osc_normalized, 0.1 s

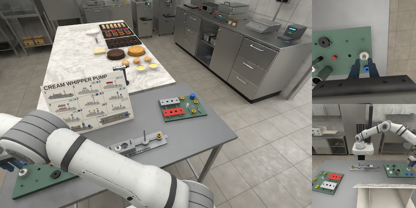R 480 566 87, 0 0 -100, 0 100 0, 22. Base. Camera 1 120 715, 68 -27 -68, -37 -93 0

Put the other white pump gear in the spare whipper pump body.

[0.001, -0.003, -0.017, 0.000, 0.000, 0.000, 0.61, 0.000, 0.000, 0.000]
